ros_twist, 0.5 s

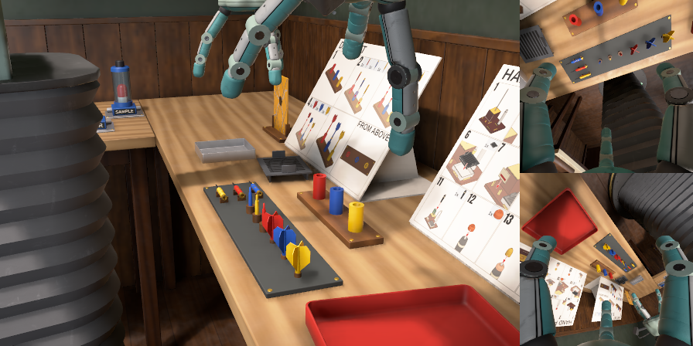R 336 -443 1086, 6 40 -92, -23 90 38, 142, tips 0 -82 147, 71 41 147, -71 41 147. L 449 -52 1045, 0 0 -100, 0 -100 0, 142, tips 0 82 147, 71 -41 147, -71 -41 147. Base. Camera 82 -823 1164, 42 85 -32, 89 -45 -1

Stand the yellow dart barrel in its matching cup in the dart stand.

right_twist: {linear: {x: 0.050, y: 0.126, z: -0.014}, angular: {x: 0.47, y: -0.28, z: 0.70}}
right_gripper: {position: 0.142}
right_thumb: {thumb_x: 0.000, thumb_y: 0.000, thumb_z: 0.000}
right_index: {index_x: 0.000, index_y: 0.000, index_z: 0.000}
right_middle: {middle_x: 0.000, middle_y: 0.000, middle_z: 0.000}
left_twist: {linear: {x: 0.000, y: 0.000, z: 0.000}, angular: {x: 0.00, y: 0.00, z: 0.00}}
left_gripper: {position: 0.142}
left_thumb: {thumb_x: 0.000, thumb_y: 0.000, thumb_z: 0.000}
left_index: {index_x: 0.000, index_y: 0.000, index_z: 0.000}
left_middle: {middle_x: 0.000, middle_y: 0.000, middle_z: 0.000}
cmd_vel: {linear: {x: 0.000, y: 0.000}, angular: {z: 0.000}}
